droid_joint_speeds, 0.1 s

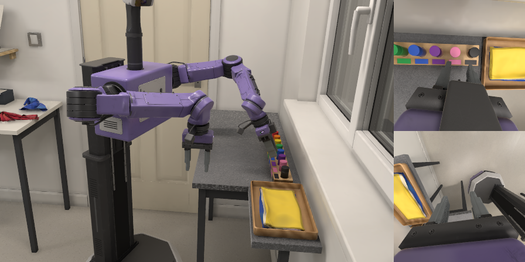R joints 125 60 60 117 -44 -100 -27, 445 -239 972, 0 1 -100, -94 -33 0, 50. L joints 104 33 68 96 50 81 -123, 604 134 912, 43 9 -90, 20 -98 0, 39. Torso joints 716. Base. Camera 909 -1235 1515, -40 85 -36, 90 43 2

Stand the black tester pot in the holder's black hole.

[0.00, 0.00, 0.00, 0.00, 0.00, 0.00, 0.00, 0.47, 0.28, 0.66, -0.10, 0.72, -0.21, 0.33, 0.17, 0.59, 0.000, 0.000, 0.000, 0.00]
